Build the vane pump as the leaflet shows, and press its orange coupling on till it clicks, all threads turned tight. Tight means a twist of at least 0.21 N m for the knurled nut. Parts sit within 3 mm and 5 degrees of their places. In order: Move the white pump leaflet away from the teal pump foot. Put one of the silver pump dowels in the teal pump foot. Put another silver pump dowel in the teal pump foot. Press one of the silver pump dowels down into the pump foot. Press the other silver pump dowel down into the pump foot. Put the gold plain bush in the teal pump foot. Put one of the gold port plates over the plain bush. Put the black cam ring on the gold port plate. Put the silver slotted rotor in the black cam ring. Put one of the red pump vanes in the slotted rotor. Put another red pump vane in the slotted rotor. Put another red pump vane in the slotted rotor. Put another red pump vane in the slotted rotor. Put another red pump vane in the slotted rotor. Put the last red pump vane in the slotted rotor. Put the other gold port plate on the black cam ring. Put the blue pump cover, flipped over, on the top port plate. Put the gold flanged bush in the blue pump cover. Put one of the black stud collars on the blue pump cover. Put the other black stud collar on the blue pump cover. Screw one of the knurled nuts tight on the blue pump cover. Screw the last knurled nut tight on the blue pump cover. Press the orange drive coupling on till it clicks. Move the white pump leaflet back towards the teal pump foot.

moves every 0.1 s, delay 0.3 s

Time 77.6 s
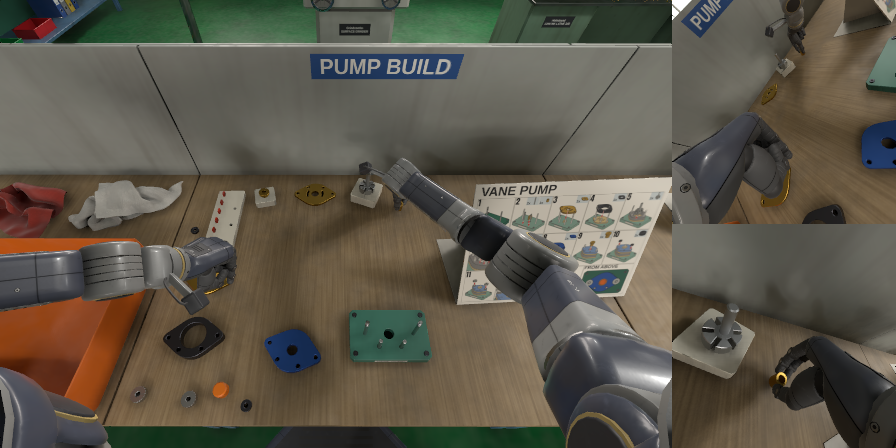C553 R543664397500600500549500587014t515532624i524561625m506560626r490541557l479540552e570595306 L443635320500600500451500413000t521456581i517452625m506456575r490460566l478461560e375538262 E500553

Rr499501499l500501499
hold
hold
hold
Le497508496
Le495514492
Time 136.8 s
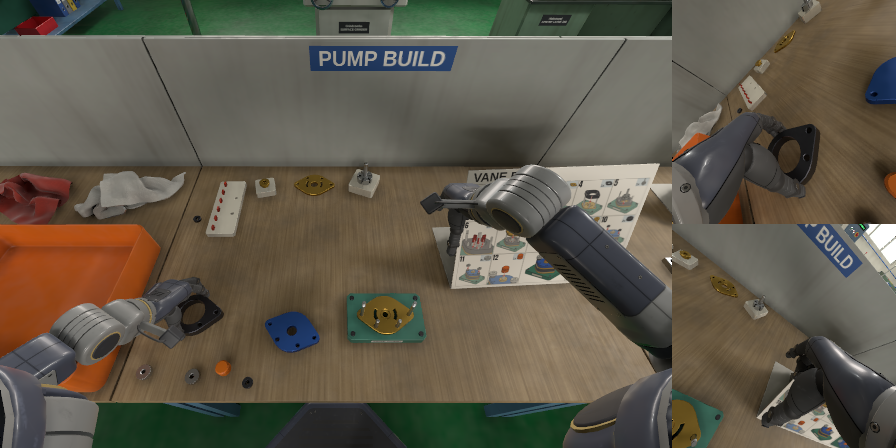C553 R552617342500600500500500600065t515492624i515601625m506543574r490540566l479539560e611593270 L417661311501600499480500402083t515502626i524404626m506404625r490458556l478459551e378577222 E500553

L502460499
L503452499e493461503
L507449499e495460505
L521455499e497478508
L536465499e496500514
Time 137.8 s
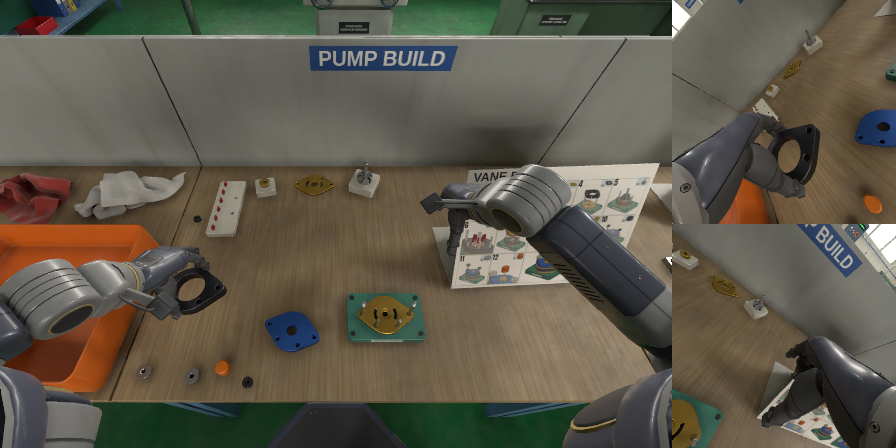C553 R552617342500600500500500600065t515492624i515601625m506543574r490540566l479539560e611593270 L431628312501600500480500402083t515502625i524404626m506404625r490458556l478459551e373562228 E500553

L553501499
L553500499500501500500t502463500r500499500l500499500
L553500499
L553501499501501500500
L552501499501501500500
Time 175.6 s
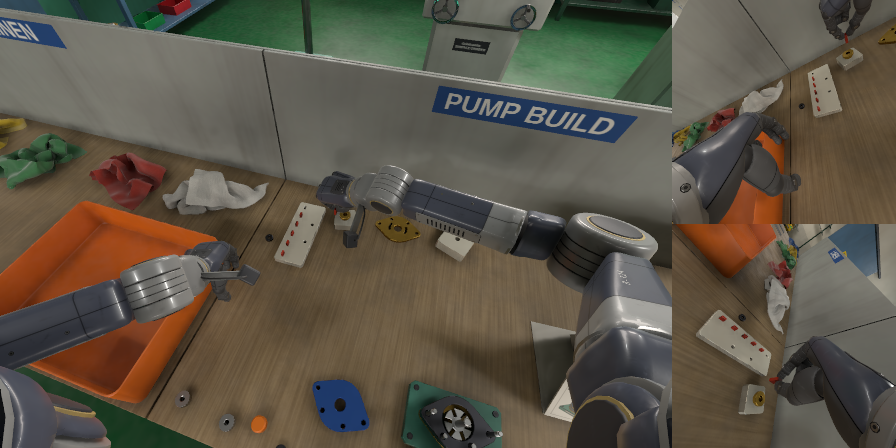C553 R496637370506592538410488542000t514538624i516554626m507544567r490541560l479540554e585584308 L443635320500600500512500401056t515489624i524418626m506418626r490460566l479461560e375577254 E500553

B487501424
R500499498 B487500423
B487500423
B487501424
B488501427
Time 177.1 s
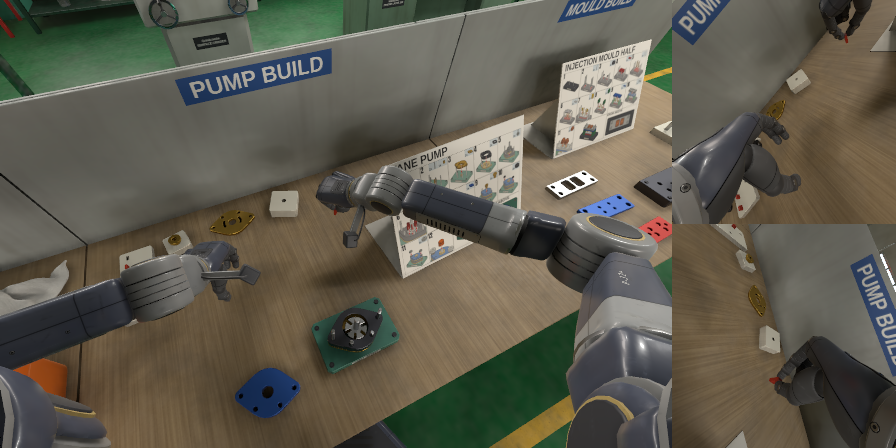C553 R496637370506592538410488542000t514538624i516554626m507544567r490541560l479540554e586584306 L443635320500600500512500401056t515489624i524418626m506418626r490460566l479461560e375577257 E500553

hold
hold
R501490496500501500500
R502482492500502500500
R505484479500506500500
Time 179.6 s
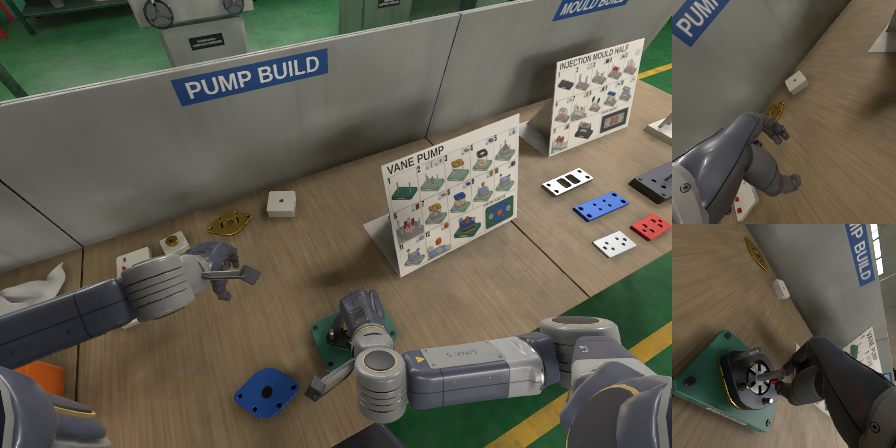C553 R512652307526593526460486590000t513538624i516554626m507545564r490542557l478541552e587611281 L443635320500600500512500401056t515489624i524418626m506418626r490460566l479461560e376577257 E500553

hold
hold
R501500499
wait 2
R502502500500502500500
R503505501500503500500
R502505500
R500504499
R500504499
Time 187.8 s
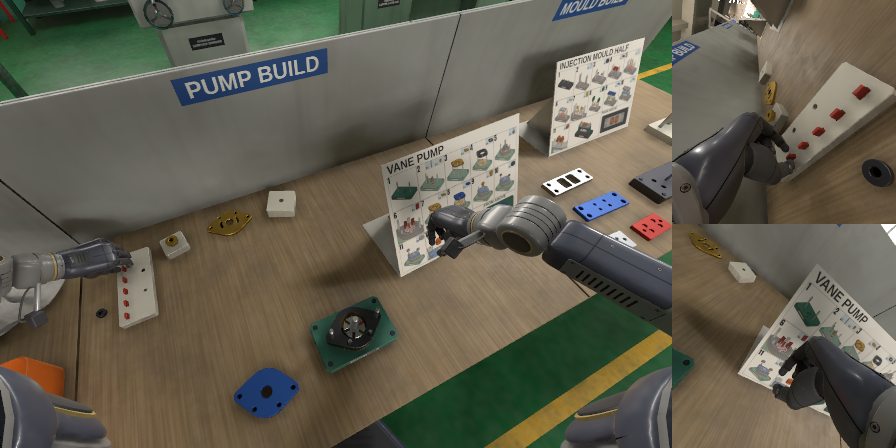C553 R552635342500600500460500592006t515532624i516562626m506543574r490541566l479539560e621576264 L361665342491592538412511453004t514467624i516439625m507456574r490460567l479461560e382593256 E500553

Lt501495500i500504500
Lt501495500i500504500
Li500504500
Lt502495500i501505500
Lt502497499i501503499r500500499
Lt502493497i501506497m500500498r500500497l500499498
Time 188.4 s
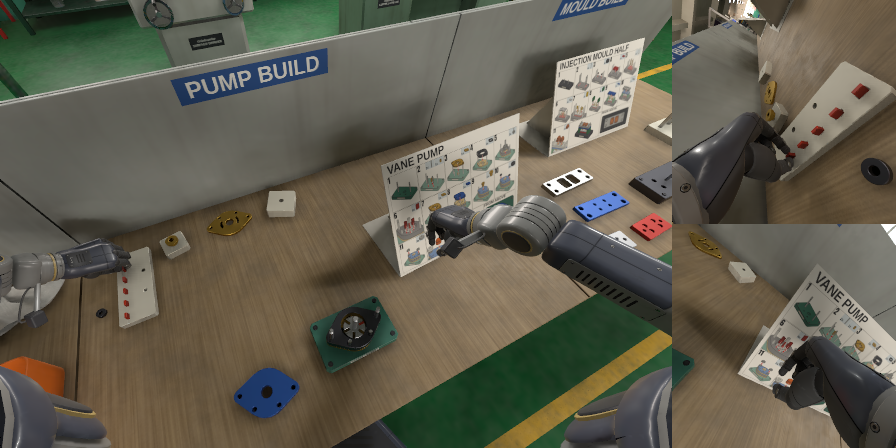C553 R553635342500600500460500592006t515532624i516562626m506543574r490541566l479539560e621576264 L361665342491592538412511453000t514462624i516443625m507456574r490460567l479461560e382593256 E500553

Lt502491497i501508497m500500497l501500497
Lm500500497r500500497l501500497
Lm500500497r500500497l501500497
Lm500500497r500500497
Lm500500497r500500497l500500498
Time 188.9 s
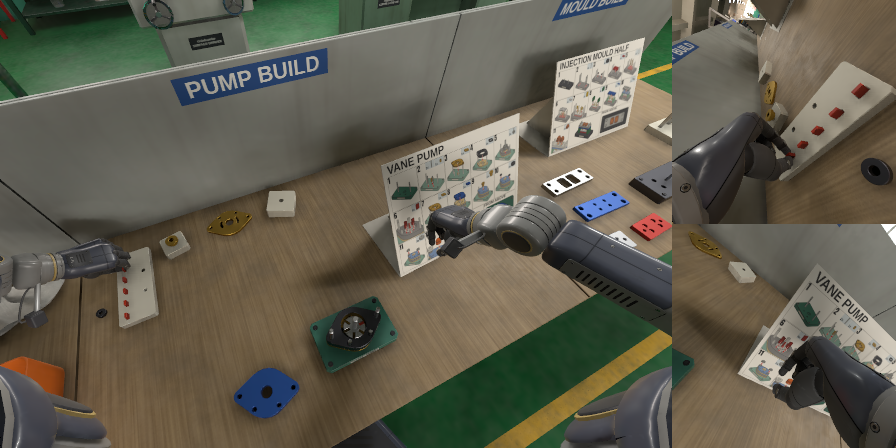C553 R553635342500600500460500592006t515532624i516562626m506543574r490541566l479539560e621576264 L361665341491592538412511453000t514461624i516445625m507456572r490460564l479461558e382593256 E500553

L501498499500500499500m500500497r500500497l500500498
L501495500
L500491500t502493498i501506498m500500497r500499498l500499498e496494499
L500488499t502496499i501504499m500499498l500499499
L500487498i501503499m499500500r499498500l500499500
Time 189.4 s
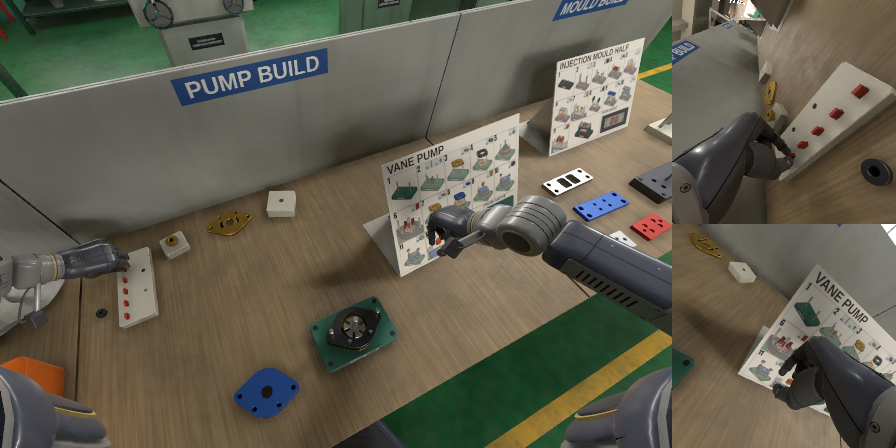C553 R553635342500600500460500592006t515532624i516562626m506543574r490541566l479539560e621576264 L361665341492592538412511453000t513461624i516445625m507456568r490460560l479461554e382593256 E500553

L501487499m500500502r499499501l500500501
L501492499r500499502l500500502
L500497499
hold
hold
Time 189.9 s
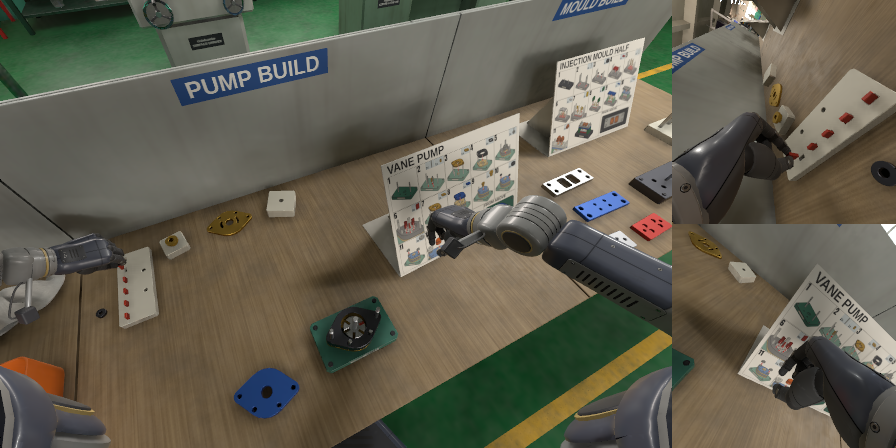C553 R553635341500600500460500592006t515532624i516562626m506543574r490541566l479539560e621576264 L362659342492592538412512453000t514461624i517445626m506456566r490459558l478460553e381590253 E500553

L510496497500501500500
L520494493500502500500
L529492490500503500500e499501477
L536490488500504500500e499499474
L543488486500504500500e500499473
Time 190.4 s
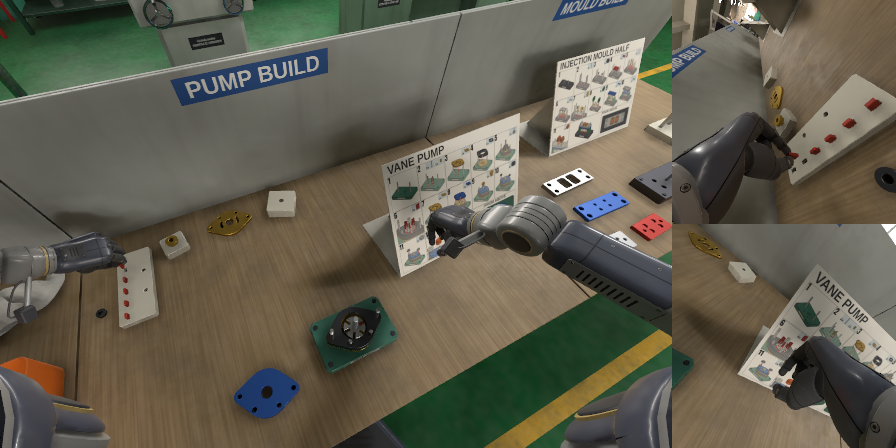C553 R553635341500600500460500592006t515532624i516562626m506543574r490541566l479539560e621576264 L363658341492592538412512454000t514461624i517445626m507456567r490458560l478460554e380590251 E500553

L548488485500505500500e501499474
L550487485500506500500e501498477
L550486485500505500500e501497481
L550486485500505500500e501496484
L550487484500506500500e500495488
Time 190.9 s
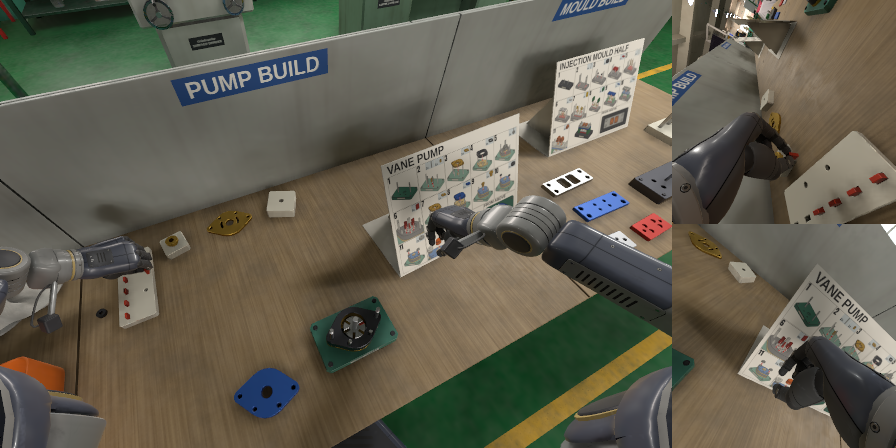C553 R553635342500600500460500592006t515532624i516562626m506543574r490541566l479539560e621576264 L387653335495592538408511461000t514461624i517445626m507456567r490458560l478460554e380590237 E500553

L549487484500506500500e499494491
L549487485500505500500e498493495
L549487485499505500500
L549487485499506500500
L549487485500506500500
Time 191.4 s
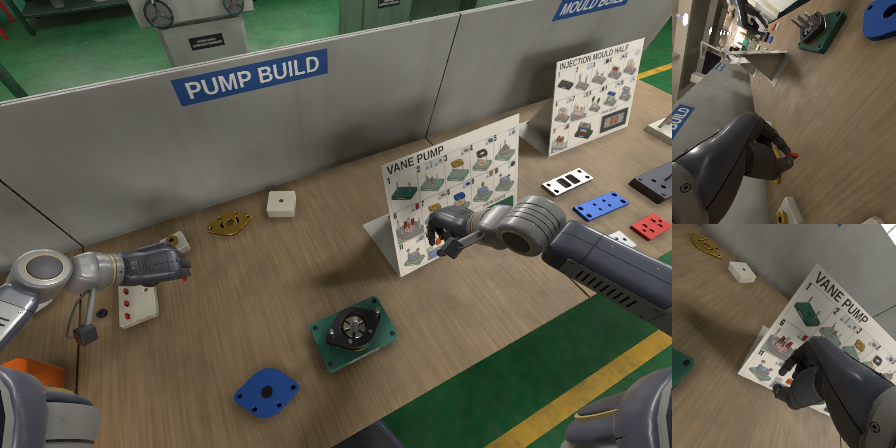C553 R552635342500600500460500592006t515532624i516562626m506543574r490541566l479539560e621576264 L414646327498592539405510471000t514461624i517445626m507456567r490458560l478460554e381587228 E500553

L550487484500505500500e494492511
L550487484500505500500
L549487484500505500500
L549486485500505500500
L549487485500505500500
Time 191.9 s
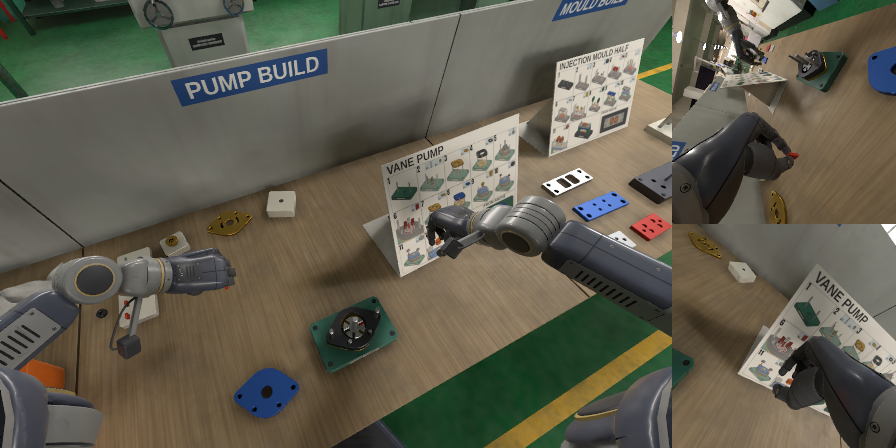C553 R552635342500600500460500592006t515532624i516562626m506543574r490541566l479539560e621576264 L442639319501593538402509480000t514461624i517445626m507456567r490458560l478460554e378583230 E500553

L549487484500505500500
L549487484500506500500
L549487485500505500500
L549487484499505500500
L549487484499505500500
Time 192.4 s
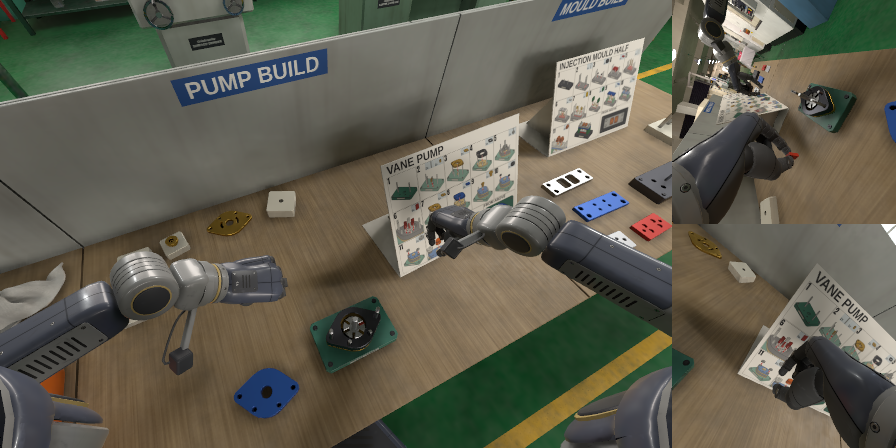C553 R552635342500600500460500592006t515532624i516562626m506543574r490541566l479539560e621576264 L470631311504593538401508490000t514461624i517445626m507456567r490458560l478460554e378587245 E500553

L548490485500505500500
L546501485500505500500
L541515486500505500500
L527532490
L512543495501501500500i500505498m500500501
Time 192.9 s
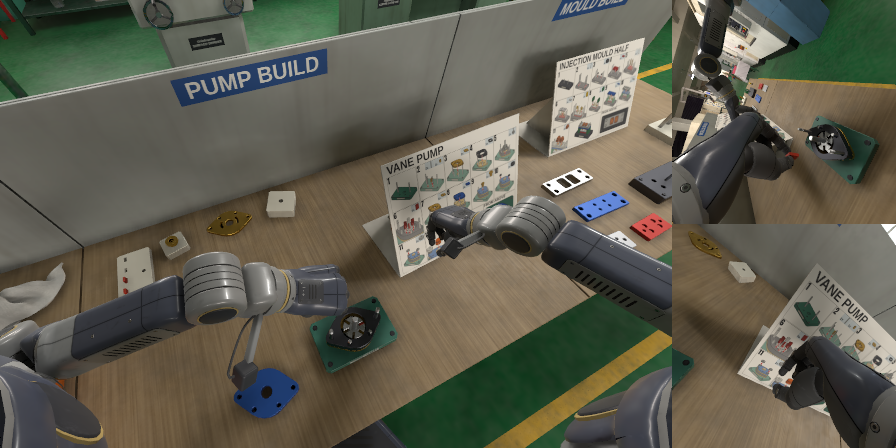C553 R552635342500600500460500592006t515532624i516562626m506543574r490541566l479539560e621576264 L497626304507593536400507500000t514461624i517445626m507456567r490458560l478460554e393601270 E500553

L503542498t501494498i501506498
R498499499 L500536499t501493498i501507498m500500499r500500499l500500499
L499528499t501492497i501507497m500500498r500500498
L499519499t501495498i500505498
L499509499t501496499i500504499r499500500
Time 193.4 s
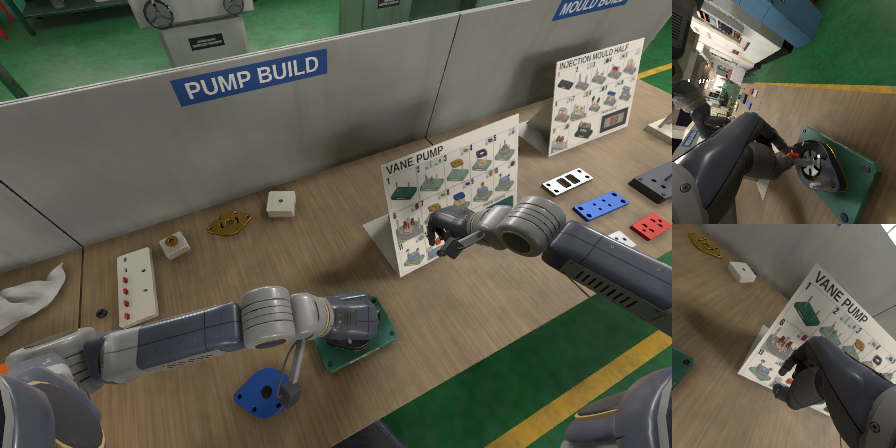C553 R552635342500600500460500592006t515532624i516562626m506543574r490541566l479539560e621576264 L507645301507593536400507504000t514461624i517445625m507456568r490458560l478460554e403610272 E500553

Lm500500501r500500501l501500501
hold
Lm500500502r500500501
hold
hold
L499500499
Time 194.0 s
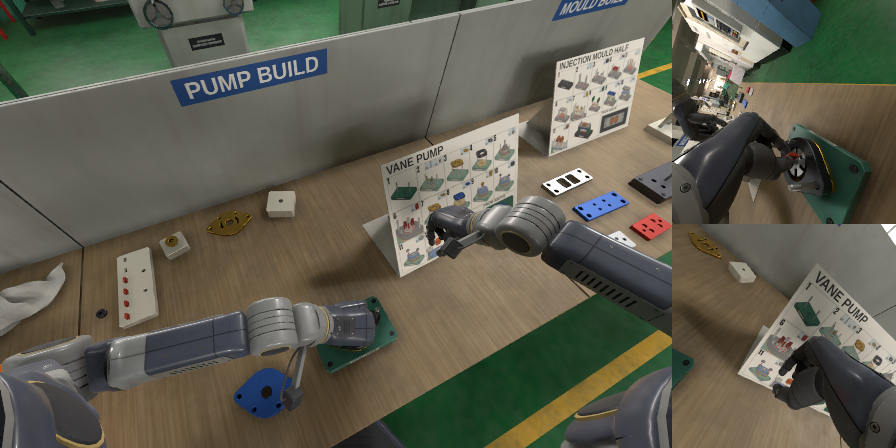C553 R552635342500600500460500592006t515532624i516562626m506543574r490541566l479539560e621576264 L507652301508593536400507504000t514461624i516445626m507456567r490458560l479460554e402610270 E500553

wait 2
L498503498
L498506497499500501500
L499506498
L500504499
L499504499
L499504499
hold
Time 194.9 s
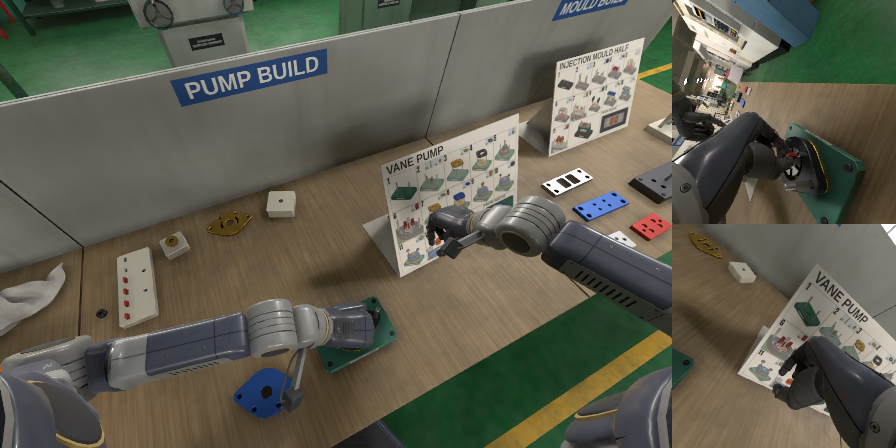C553 R552635342500600500460500592006t515532624i516562626m506543574r490541566l479539560e621576264 L507654300507593535400506504000t514461624i516445626m507456568r490458560l479460554e402610269 E500553

hold
hold
hold
L499500500
hold
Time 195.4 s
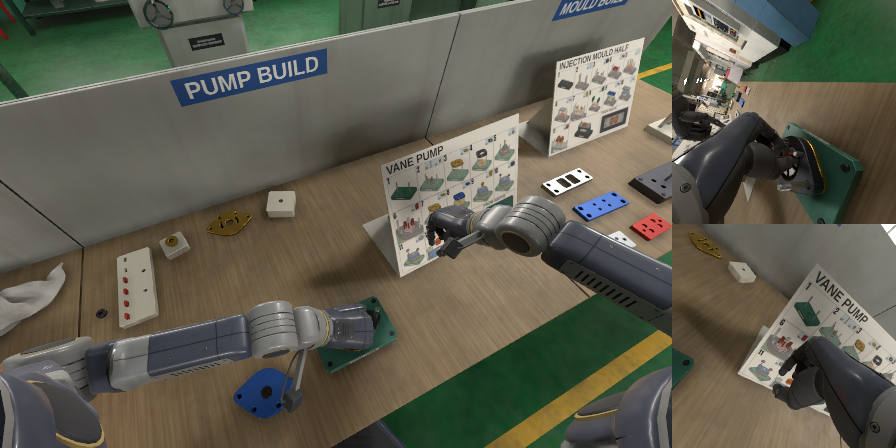C553 R552635342500600500460500592006t515532624i516562626m506543574r490541566l479539560e621576264 L507656300507593535400506504000t514461624i516445626m507456568r490458560l479460554e401610269 E500553

hold
hold
Lt500498499i501502499
Lt499500500i500501500
Lt500502500i500499500
Lt500503500i499497500
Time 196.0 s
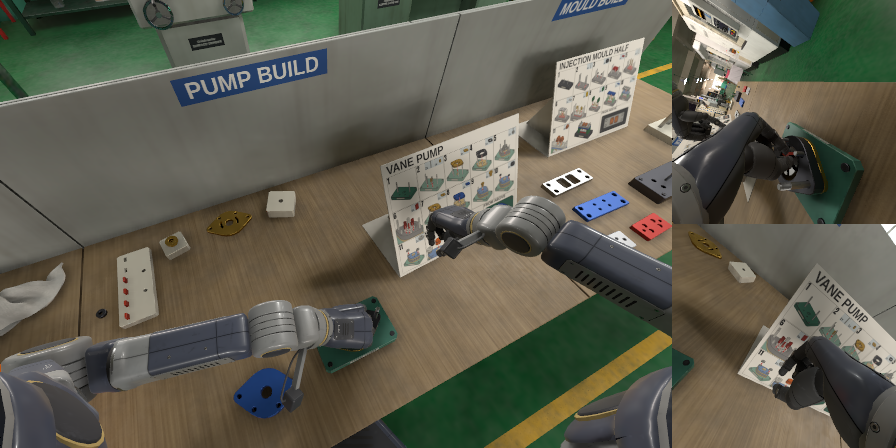C553 R552635342500600500460500592006t515532624i516562626m506543574r490541566l479539560e621576264 L507656301507593535400506504000t514461624i516445626m507456568r490458560l479460554e401610269 E500553

Lt500504500i499496500
L500499499t500504500i499495500m500500502r500501502l500500501
Lt501503500r500502503l500501502
Lm500500502r500502503l500502503
Lm499500502r500501503
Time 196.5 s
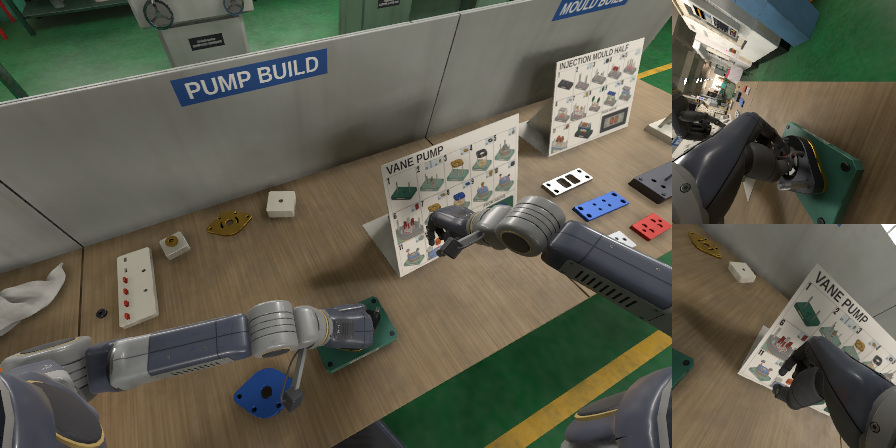C553 R552635342500600500460500592006t515532624i516562626m506543574r490541566l479539560e621576264 L506656301507593535400506504001t514465625i516442626m507456568r490458560l479460554e401610269 E500553

Lm499500502l500500502
Lm500500502r500500502l501500502
Lm500500502
Lr500499501l500500501
hold
Lm500501501
hold
L499494499
